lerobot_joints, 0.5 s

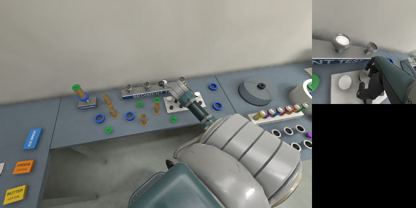R joints -11 30 10 102 -2 -78 67, 399 -457 21, 1 1 -100, 39 -92 0, 24, tips 17 20 106, 17 74 107, 6 43 74, -10 40 66, -22 39 59. Torso joints 762. Base. Head -38 58. Camera 106 -48 709, 42 -33 -85, -62 -78 0
{"j1.pos": -11.2, "j2.pos": 30.2, "j3.pos": 10.2, "j4.pos": 101.7, "j5.pos": -1.9, "j6.pos": -77.8, "j7.pos": 67.1, "grip.pos": 25, "thumb_x.pos": 16.5, "thumb_y.pos": 19.8, "thumb_z.pos": 106.2, "index_x.pos": 16.7, "index_y.pos": 74.0, "index_z.pos": 107.4, "middle_x.pos": 6.2, "middle_y.pos": 43.4, "middle_z.pos": 73.9, "ring_x.pos": -10.2, "ring_y.pos": 39.9, "ring_z.pos": 65.9, "little_x.pos": -21.7, "little_y.pos": 39.3, "little_z.pos": 59.1, "t1.pos": 762.0, "forward.pos": 0.0, "left.pos": 0.0, "turn_left.pos": 0.0, "pan.pos": -38.3, "tilt.pos": 57.5}

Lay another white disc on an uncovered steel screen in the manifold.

{"j1.pos": -11.2, "j2.pos": 30.2, "j3.pos": 10.2, "j4.pos": 101.5, "j5.pos": -2.0, "j6.pos": -77.6, "j7.pos": 67.1, "grip.pos": 15, "thumb_x.pos": 17.1, "thumb_y.pos": 25.1, "thumb_z.pos": 106.4, "index_x.pos": 17.5, "index_y.pos": 63.9, "index_z.pos": 107.5, "middle_x.pos": 6.3, "middle_y.pos": 43.4, "middle_z.pos": 73.8, "ring_x.pos": -10.2, "ring_y.pos": 39.8, "ring_z.pos": 65.9, "little_x.pos": -21.5, "little_y.pos": 38.9, "little_z.pos": 58.3, "t1.pos": 762.0, "forward.pos": -0.1, "left.pos": 0.1, "turn_left.pos": 0.0, "pan.pos": -38.3, "tilt.pos": 57.5}
